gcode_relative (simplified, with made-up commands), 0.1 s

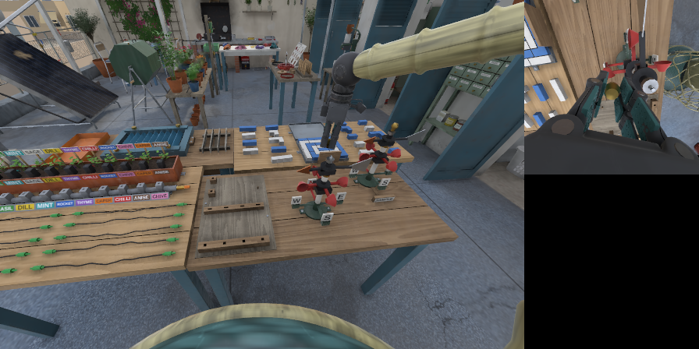R 730 -237 311, 1 1 -100, -95 32 0, 22. Base. Camera 134 0 676, 75 0 -66, 1 -100 0

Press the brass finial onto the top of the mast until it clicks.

G91 G1 X-17.0 Y4.8 Z5.6 A0.0 B-0.1 C2.9 S13.5
